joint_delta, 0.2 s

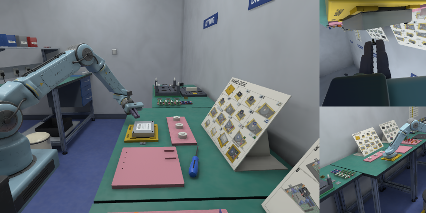R joints 26 59 -8 83 -80 97 -72, 433 -402 888, -75 -51 -42, 59 -80 -7, 6. Torso joints 505. Base. Camera -508 -496 1219, 96 -3 -29, -3 -100 0

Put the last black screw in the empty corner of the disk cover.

R476527473507481521551494
